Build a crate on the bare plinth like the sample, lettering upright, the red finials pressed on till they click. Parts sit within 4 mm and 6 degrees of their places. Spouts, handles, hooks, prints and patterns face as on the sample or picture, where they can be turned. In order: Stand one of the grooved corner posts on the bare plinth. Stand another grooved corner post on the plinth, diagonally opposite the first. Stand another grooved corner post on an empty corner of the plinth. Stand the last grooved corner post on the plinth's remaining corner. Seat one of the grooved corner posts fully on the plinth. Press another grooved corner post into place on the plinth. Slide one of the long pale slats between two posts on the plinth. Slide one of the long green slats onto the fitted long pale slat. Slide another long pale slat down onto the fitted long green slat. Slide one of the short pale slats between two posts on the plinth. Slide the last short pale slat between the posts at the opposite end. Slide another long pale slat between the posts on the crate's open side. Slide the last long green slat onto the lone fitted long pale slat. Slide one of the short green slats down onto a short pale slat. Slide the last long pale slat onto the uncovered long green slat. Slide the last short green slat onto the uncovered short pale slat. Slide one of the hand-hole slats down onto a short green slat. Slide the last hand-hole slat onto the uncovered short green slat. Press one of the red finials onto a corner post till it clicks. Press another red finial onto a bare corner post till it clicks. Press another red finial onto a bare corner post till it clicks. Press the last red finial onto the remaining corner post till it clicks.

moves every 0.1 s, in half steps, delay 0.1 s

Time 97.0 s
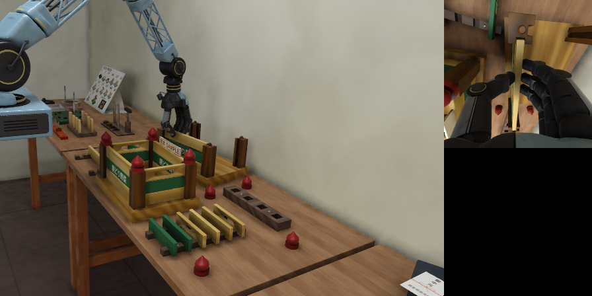C518 R466626672509599507570489571007t500483676i530514678m500513678r470513679e408469611

R499508499t500506498i500497499m500496499r500496499
Rt500499500i500501500m500501500r500501500
R500502500
Rt500499500i500501500m500501500r500501500
Ri500501500m500501500r500501500
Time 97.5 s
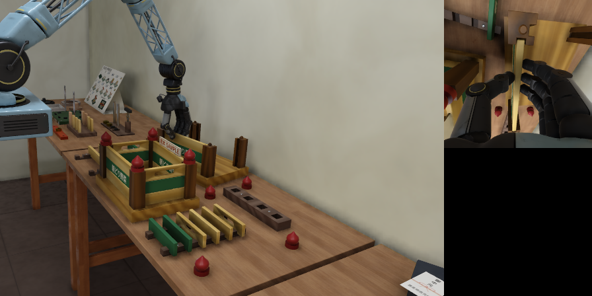C518 R466627672509599507570489571010t500481676i530515678m500515678r470515679e409470612

Rt500499500i500502500m500502500r500502500
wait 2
Rr500501500
Rr500502500
hold
Rr500501500
R500498500t500499500i500501500m500501500r500501499
R500488500t500498500i500502500m500502500r500501499
R500472497
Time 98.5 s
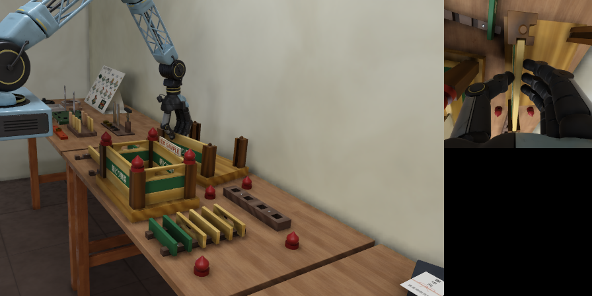C518 R466627672509599507570489571014t500480676i530518678m500517679r470518678e409470612

R502446490r500501500
R505428479
R512422454501502501500
R520432426
R525446405499504501500
